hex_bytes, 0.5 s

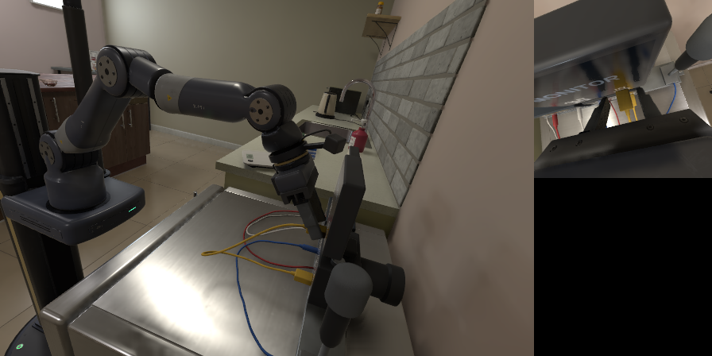R 130 243 380, 51 84 -17, -30 0 -95, 50. Base. Camera 1386, 6 40 91, 99 -15 0

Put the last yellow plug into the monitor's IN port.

73A80D55F8008008008A9800800800
